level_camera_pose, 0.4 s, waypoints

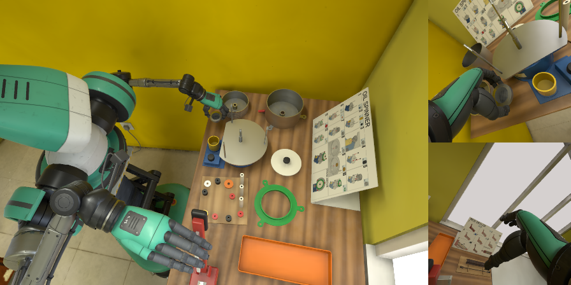R -106 558 97, 46 87 -19, 80 -50 -32, 96, tips 15 -12 123, 21 106 124, 4 106 125, -13 107 122, -28 104 102. L -75 1013 724, 1 100 0, -99 1 11, 48, tips 15 -15 124, 24 -79 125, 6 -78 125, -10 -42 56, -22 -42 51. Base. Camera 1129, -7 86 50, 100 8 0
R473640274546587481580450468096t500500500i500500500m500500500r500500500l500500500 L481753431501600500401501511048t500500500i500500500m500500500r500500500l500500500 B500500500

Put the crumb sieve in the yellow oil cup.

L476749425500600500411500546033t501482497i499509499m500509498r500501501l501501501
